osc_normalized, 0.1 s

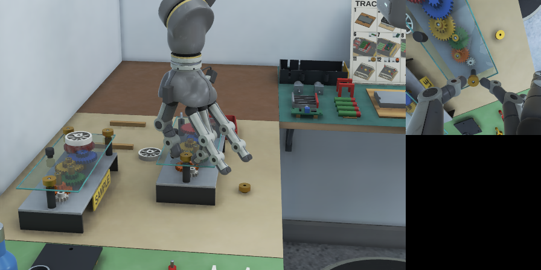R 571 342 115, 0 0 -100, -87 49 0, 29, tips 0 -27 176, 30 124 157, 0 25 178, -30 115 165. Base. Camera 400 1452 603, 11 -92 -37, -99 -13 1

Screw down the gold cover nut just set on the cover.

[0.000, 0.000, 0.000, 0.000, 0.000, 0.000, 0.68, 0.000, 0.024, 0.000, 0.000, 0.000, 0.000, 0.000, -0.025, -0.001, 0.000, 0.019, -0.017, 0.000, 0.000, 0.000]
